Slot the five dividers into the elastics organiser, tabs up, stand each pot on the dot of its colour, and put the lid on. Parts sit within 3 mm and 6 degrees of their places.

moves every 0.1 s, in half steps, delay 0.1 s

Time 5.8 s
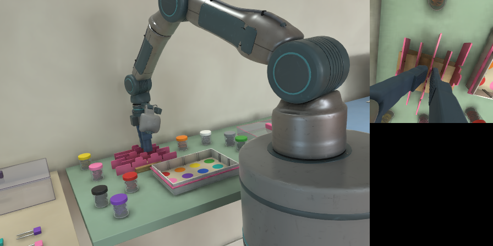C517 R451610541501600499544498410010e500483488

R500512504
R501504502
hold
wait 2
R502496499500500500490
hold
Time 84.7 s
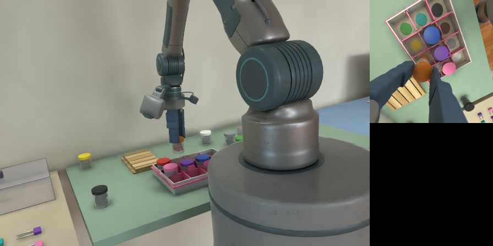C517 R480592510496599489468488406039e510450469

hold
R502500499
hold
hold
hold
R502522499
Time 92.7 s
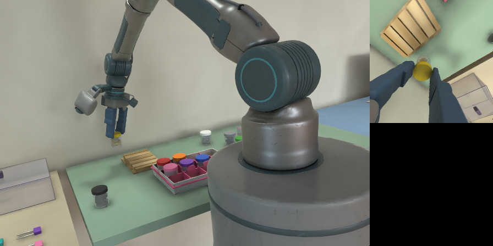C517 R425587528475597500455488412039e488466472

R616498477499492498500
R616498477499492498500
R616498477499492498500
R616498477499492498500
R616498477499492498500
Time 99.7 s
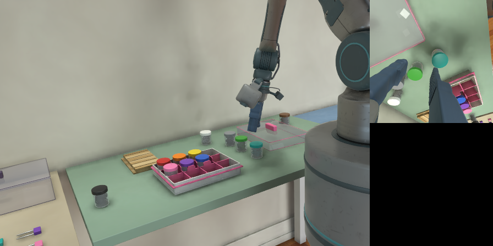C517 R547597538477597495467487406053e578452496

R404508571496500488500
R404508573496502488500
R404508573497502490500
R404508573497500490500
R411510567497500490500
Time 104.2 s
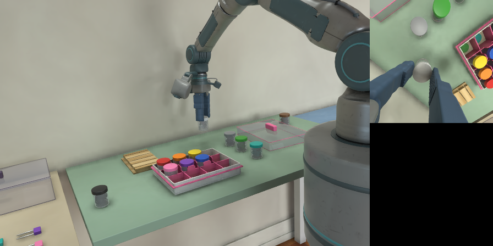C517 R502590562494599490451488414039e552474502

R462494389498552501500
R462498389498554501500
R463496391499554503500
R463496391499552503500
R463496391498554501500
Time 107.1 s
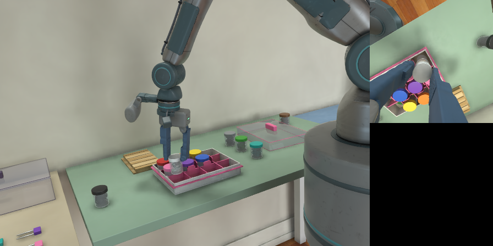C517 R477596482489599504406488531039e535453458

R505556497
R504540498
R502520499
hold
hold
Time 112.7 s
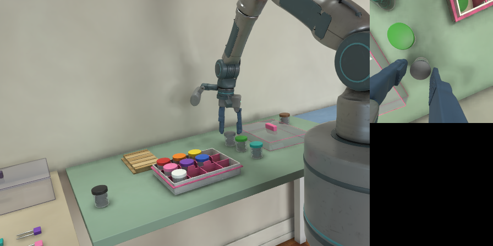C517 R525607568488599503404488524053e563473508

hold
hold
R501498497500500500481
hold
hold
hold
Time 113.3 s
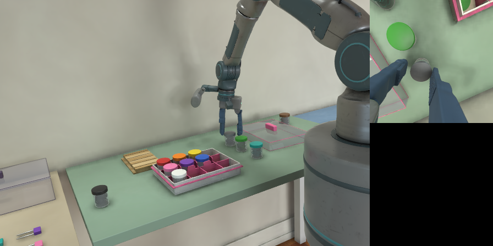C517 R526608568488599503404488524049e563474508

hold
hold
R501488497
R499474498
R499454498500500500494
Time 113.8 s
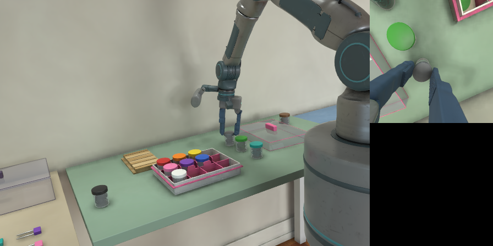C517 R526608568488599503404488524039e563473508

R501434497
R496428488
R487436471
R473454442
R460470411500502500500
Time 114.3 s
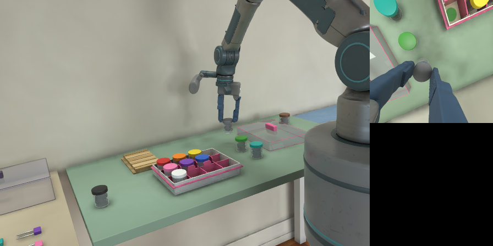C517 R524592565488599503404488524039e565463501

R450482391500504500500
R447492386500504500500
R449498385498504501500
R450498387498504501500
R450496387
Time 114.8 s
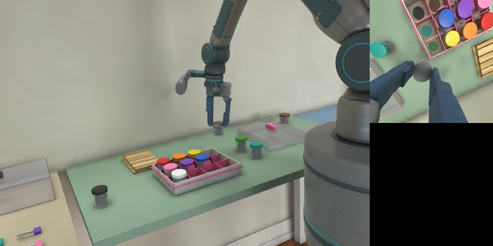C517 R512589537488599504404488527039e558452485

R450498387498502501500
R450498387498504501500
R450498387498504501500
R451502393
R457512401498502501500
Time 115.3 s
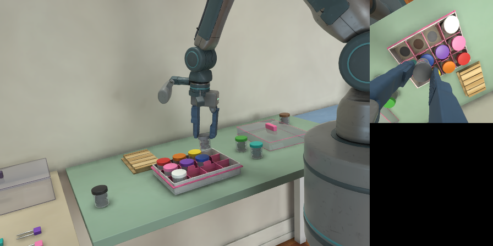C517 R498588506489599504405488530039e550447469

R466516423498502501500
R479510450498502501500
R492506475
R498504492
R502502499
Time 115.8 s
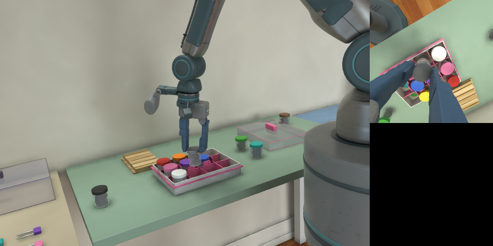C517 R490592488489599504406488532039e544448461

hold
hold
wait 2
R503498501
R504498503
hold
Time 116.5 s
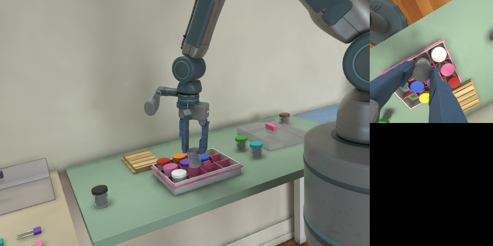C517 R490593488488599504406488532039e543448461

hold
hold
R504520498
R502544499
R502558499
R502556499
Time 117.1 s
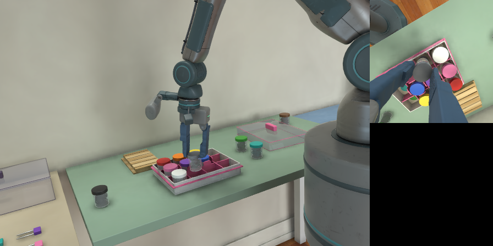C517 R490598488489599504406488532039e540451463

R504540500
R503520501
R502506499
hold
hold
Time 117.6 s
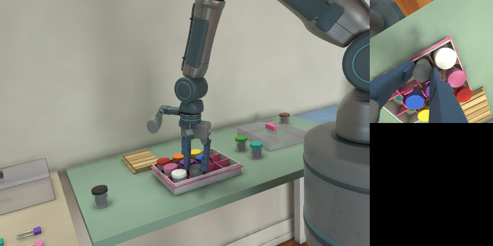C517 R490607489488599504406488532039e535457466

hold
R502496499500500500514
hold
hold
hold
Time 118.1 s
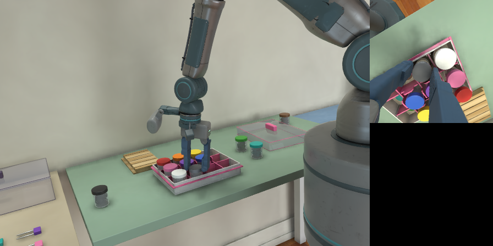C517 R490607488489599504406488532050e535457466

hold
hold
R502492499
R500480500
R507468510
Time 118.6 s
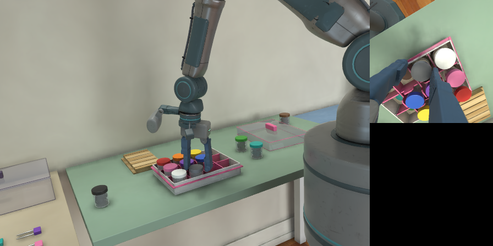C517 R490606488489599504406488532053e535457466

R519460524
R541466546
R564476573
R577488591500498500500
R581494594
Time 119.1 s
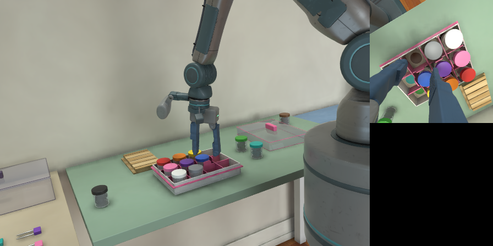C517 R500599501488599504406488531053e544452470

R580496592502498499500
R580498592502498499500
R581498594
R581498594
R579498595502498499500
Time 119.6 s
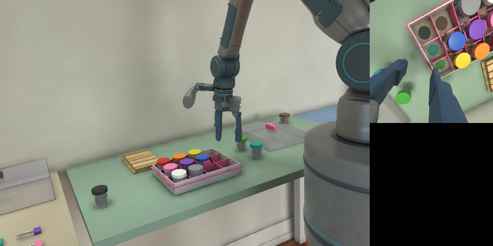C517 R521598527488599503405487530053e557452485

R580500592
R580500592502498499500
R578498593502498499500
R577498591
R577498591501498497500
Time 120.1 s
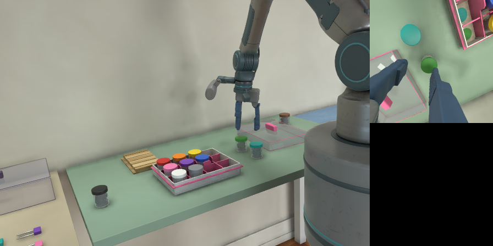C517 R542599554487599503405487528053e571457498

R580498592
R578498593502498499500
R577498591
R577498591
R577496591502498499500
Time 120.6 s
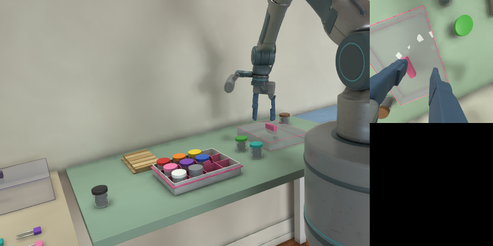C517 R563599580488599503404487526053e584466510

R577496591
R577498591
R577498591502498499500
R573502587
R567512580
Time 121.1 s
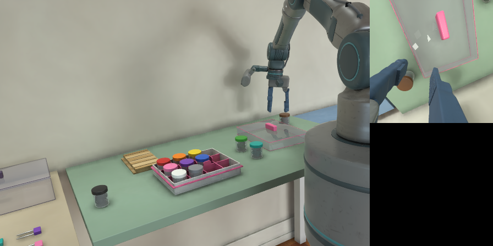C517 R584599606488599502404488524053e595482521

R551516562
R532512537
R513504518502498499500
R504502504
R500502500502500499500
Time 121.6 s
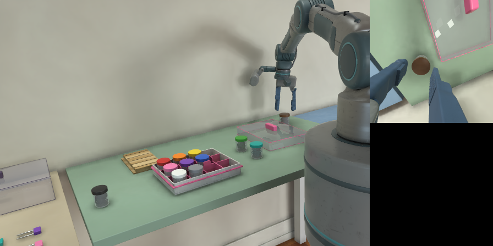C517 R594602618488599502404488523053e602501528

R499498498
hold
hold
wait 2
R497496495
R496496493
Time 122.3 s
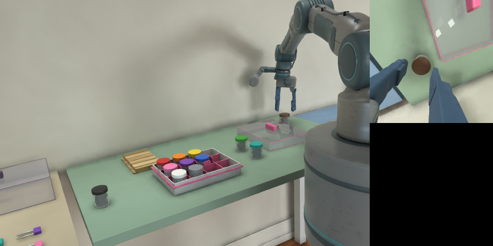C517 R594603618488599503404488523053e602501528

hold
hold
hold
R497510495
R496522493
R501524493
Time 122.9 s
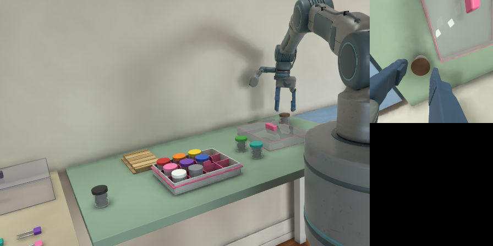C517 R593603618488599503404488523053e601501528

R504516496
R504508496
hold
hold
hold
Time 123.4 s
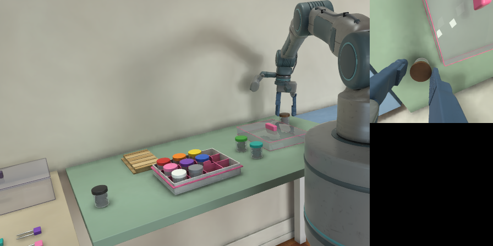C517 R594608617488599503404488523053e602503529

R499496498500500500482
hold
hold
hold
R500496496
hold
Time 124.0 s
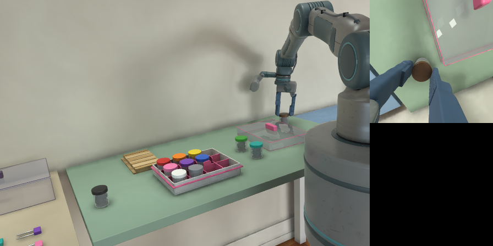C517 R594608617488599503404488523041e602503529

R500488496
R498474496500500500494
R499452498
R499432498
R494426487
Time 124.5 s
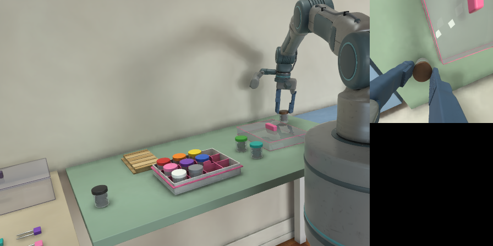C517 R593603617488599503404488523039e602500528

R481436471
R461452448
R440468421500502500500
R429482404
R427490400500502500500
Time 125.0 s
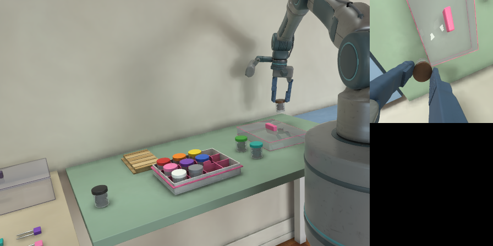C517 R586589607488599503404487524039e598480520

R426496401498502501500
R426498401498502501500
R426498401498502501500
R426496401
R426496401498502501500
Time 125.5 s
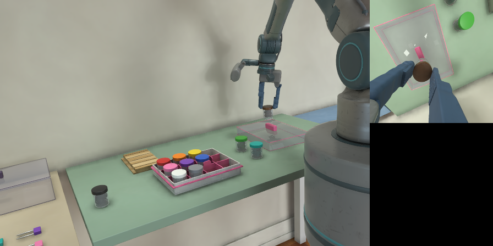C517 R566588580488599504404487526039e587461507

R426498401
R426498401498502501500
R426496401
R426496401500502500500
R428498402500502500500
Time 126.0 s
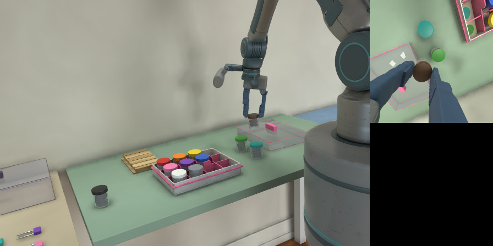C517 R546588553488599504405488528039e576451494

R426498403498502501500
R426496403498502501500
R426496403
R426498403499502503500
R426498403
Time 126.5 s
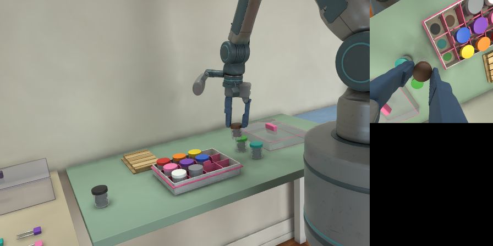C517 R527588526489599504405488530039e565445480

R426498403498502501500
R431502407
R435512414
R451514433
R470510457498502501500
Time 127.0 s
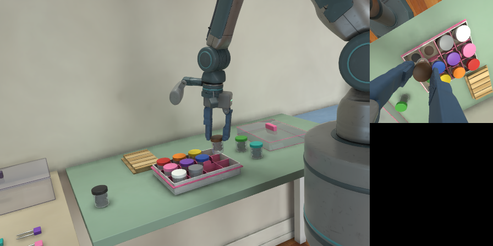C517 R508590501489599505406488531039e554444467

R485506479
R495504494
R500502500
R503500501
hold
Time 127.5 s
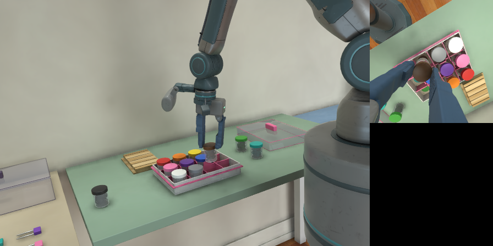C517 R503592495489599504406488532039e550445465

hold
hold
hold
R505498502
hold
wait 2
